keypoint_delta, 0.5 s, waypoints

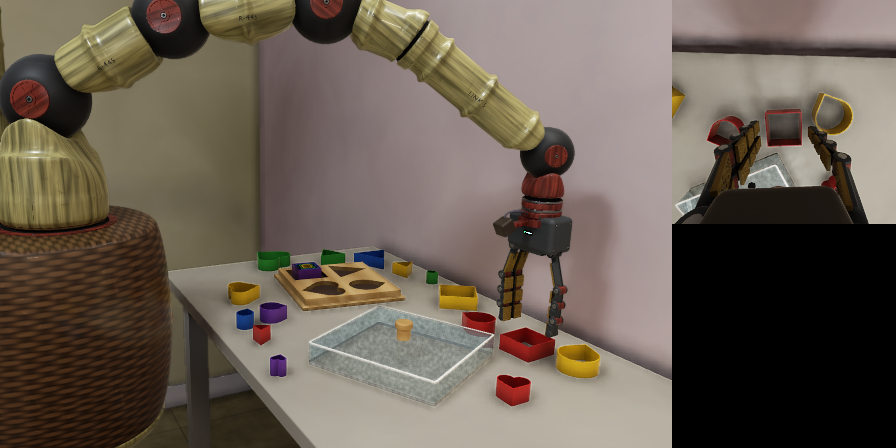R 336 384 1006, 0 100 1, 53 1 -85, 77. Base. Camera 446, 0 22 98, 100 -2 0

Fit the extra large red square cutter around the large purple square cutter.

R498527501500501498502500498 B500500500
